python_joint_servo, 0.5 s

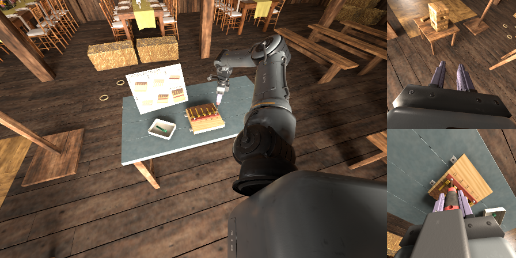R joints 38 109 -83 67 -54 30 -113, 114 -821 198, 0 1 -100, 15 99 1, 32. L joints 67 108 -96 83 -14 37 -108, 392 705 267, 75 -24 -61, -30 -95 0, 30. Torso joints 546. Head -81 53. Camera 172 -74 821, 10 -59 -80, -99 -16 0
right.servo_j([0.672, 1.897, -1.452, 1.161, -0.951, 0.528, -1.974])
right.gripper.move(0.032)
left.servo_j([1.170, 1.885, -1.668, 1.456, -0.243, 0.650, -1.892])
left.gripper.move(0.030)
torso.move(0.546)
head.move(-1.411, 0.925)

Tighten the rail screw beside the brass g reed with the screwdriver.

right.servo_j([0.951, 1.883, -1.564, 1.144, -1.089, 0.404, -0.946])
right.gripper.move(0.000)
left.servo_j([1.169, 1.886, -1.663, 1.454, -0.247, 0.652, -1.894])
